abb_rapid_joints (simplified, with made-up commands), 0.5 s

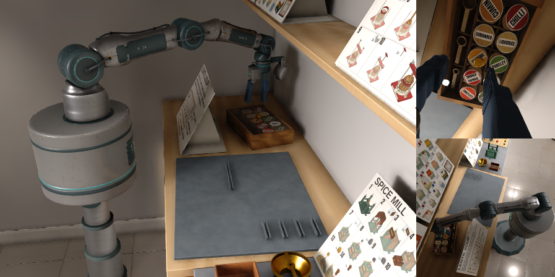R joints -27 78 32 0 70 105, 718 356 157, 0 0 -100, 98 21 0, 60. Torso joints 410. Base. Camera 329 -1423 847, 7 90 -43, 99 -10 -4
MoveAbsJ [-27.4,78.1,32.1,0.0,69.7,105.2], v10, fine, tool0;
g_MoveTo 60.1;
Set_torso [410.4];
Set_base [0.0,0.0,0.0];

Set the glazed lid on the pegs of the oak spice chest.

MoveAbsJ [-27.4,77.6,33.2,0.0,69.1,105.2], v10, fine, tool0;
Set_base [0.0,-0.1,0.0];
